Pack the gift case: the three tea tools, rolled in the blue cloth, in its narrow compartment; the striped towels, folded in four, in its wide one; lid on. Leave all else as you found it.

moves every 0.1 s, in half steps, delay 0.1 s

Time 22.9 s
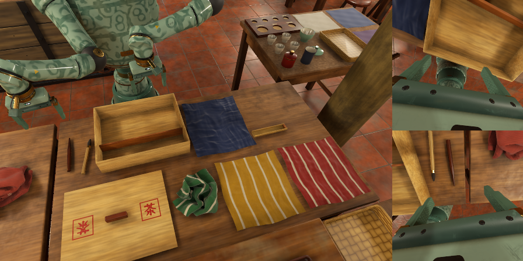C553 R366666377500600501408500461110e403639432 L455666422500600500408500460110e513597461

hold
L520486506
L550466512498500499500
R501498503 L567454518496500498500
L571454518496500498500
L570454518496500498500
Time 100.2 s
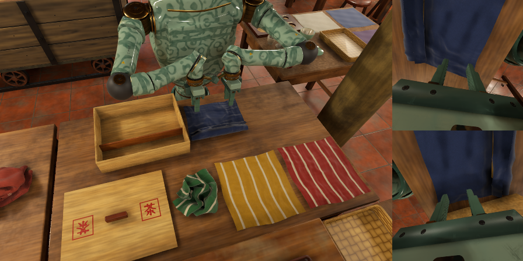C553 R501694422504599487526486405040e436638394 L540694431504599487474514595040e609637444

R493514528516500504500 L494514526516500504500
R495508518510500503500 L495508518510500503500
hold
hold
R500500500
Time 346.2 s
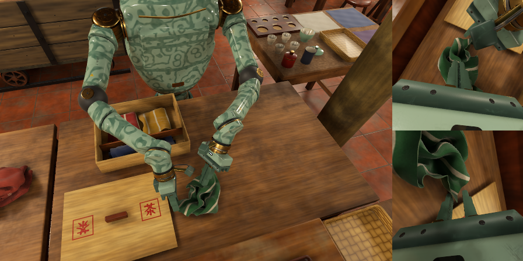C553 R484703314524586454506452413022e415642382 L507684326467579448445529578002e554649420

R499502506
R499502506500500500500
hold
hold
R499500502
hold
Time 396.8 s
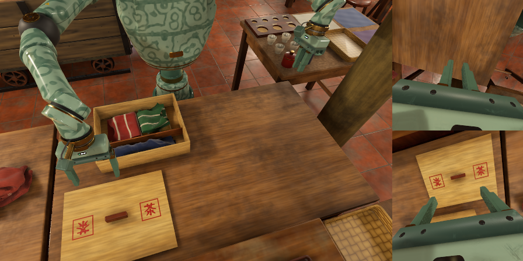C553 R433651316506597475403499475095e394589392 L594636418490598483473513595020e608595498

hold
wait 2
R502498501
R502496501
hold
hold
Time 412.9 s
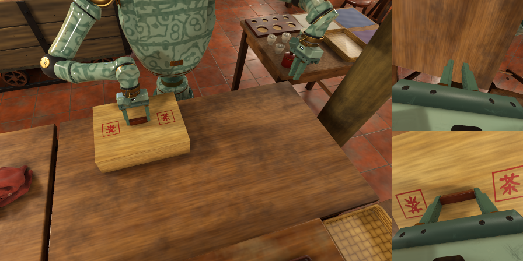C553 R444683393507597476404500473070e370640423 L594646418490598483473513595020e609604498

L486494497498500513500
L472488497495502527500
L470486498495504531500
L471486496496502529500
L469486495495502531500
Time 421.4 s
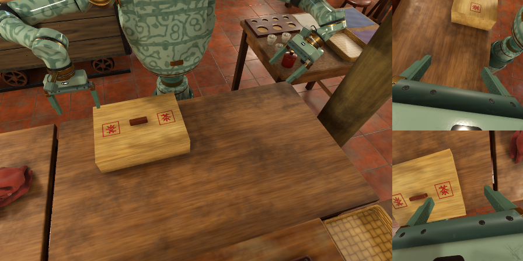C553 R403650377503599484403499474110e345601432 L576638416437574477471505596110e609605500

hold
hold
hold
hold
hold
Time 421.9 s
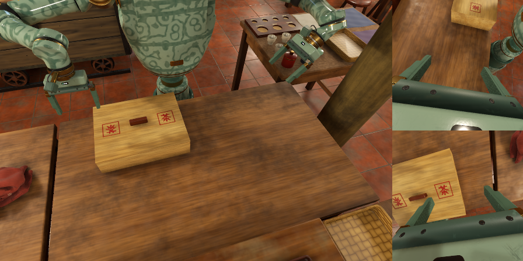C553 R403650378503599484403499474110e345601432 L576638416437574477471505596110e609605500

hold
hold
hold
hold
hold
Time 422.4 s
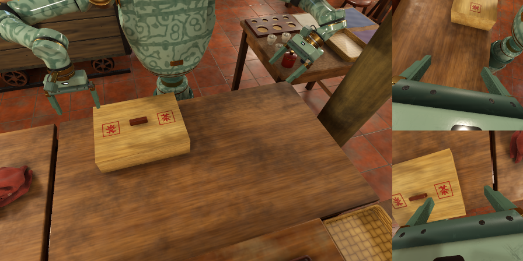C553 R403650378503599484403499474110e345601432 L576638416437574477471505596110e609605500

done
